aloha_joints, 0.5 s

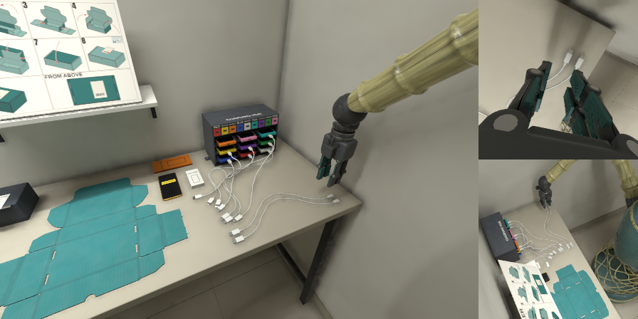R joints 152 18 8 110 -28 -46 76, 694 -275 95, 0 1 -100, -84 -54 -1, 32. Torso joints 485. Base. Camera 137 3 532, 83 3 -56, 3 -100 0
[2.648, 0.318, 0.144, 1.915, -0.480, -0.811, 1.321, 0.28, 0.485, 0.000, 0.000, 0.000]

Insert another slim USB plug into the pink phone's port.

[2.598, 0.279, 0.095, 1.948, -0.456, -0.705, 1.406, 0.28, 0.485, 0.000, 0.000, 0.000]
